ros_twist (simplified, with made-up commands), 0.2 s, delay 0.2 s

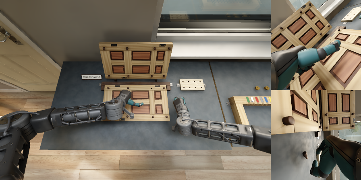R 408 -313 39, 30 -64 -71, 90 43 0, 12, tips 17 28 106, 17 66 108, 6 43 74, -10 40 66. L 416 49 85, 0 0 -100, -96 29 0, 0, tips 109 -41 66, 20 -42 64, 5 -40 64, -10 -38 58. Base. Head 0 69. Camera 216 0 786, 36 0 -93, 0 -100 0

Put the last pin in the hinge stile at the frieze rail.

right_twist: {linear: {x: -0.019, y: 0.024, z: -0.053}, angular: {x: 0.00, y: 0.00, z: 0.02}}
right_gripper: {position: 0.012}
right_thumb: {thumb_x: 0.000, thumb_y: 0.000, thumb_z: 0.000}
right_index: {index_x: 0.000, index_y: 0.000, index_z: 0.000}
right_middle: {middle_x: 0.000, middle_y: 0.000, middle_z: 0.000}
right_ring: {ring_x: 0.000, ring_y: 0.000, ring_z: 0.000}
left_twist: {linear: {x: 0.000, y: 0.000, z: 0.000}, angular: {x: 0.00, y: 0.00, z: 0.00}}
left_gripper: {position: 0.000}
left_thumb: {thumb_x: 0.000, thumb_y: 0.000, thumb_z: 0.000}
left_index: {index_x: 0.000, index_y: 0.000, index_z: 0.000}
left_middle: {middle_x: 0.000, middle_y: 0.000, middle_z: 0.000}
left_ring: {ring_x: 0.000, ring_y: 0.000, ring_z: 0.000}
cmd_vel: {linear: {x: 0.000, y: 0.000}, angular: {z: 0.00}}
head: {pan: 0.00, tilt: 0.00}
